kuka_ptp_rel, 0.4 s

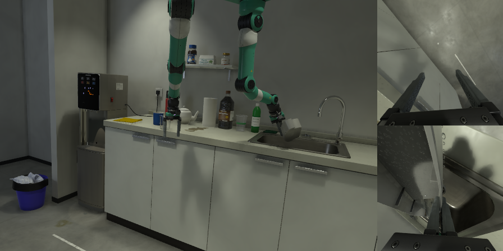R joints 87 -5 85 -4 -48 -48, 6 -558 972, -3 -53 -85, 59 68 -44, 3. L joints -26 34 21 0 -55 26, 335 38 922, 0 0 -100, 0 100 0, 80. Torso joints 563. Base. Camera -1002 732 1242, 84 -51 -17, -51 -86 6

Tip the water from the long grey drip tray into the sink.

R: PTP_REL {A1 -2.90, A2 2.34, A3 -4.33, A4 -17.99, A5 -0.55, A6 4.37}
R: GRIP(0.0)
L: PTP_REL {A1 0.00, A2 -0.08, A3 0.17, A4 0.00, A5 -0.09, A6 0.00}
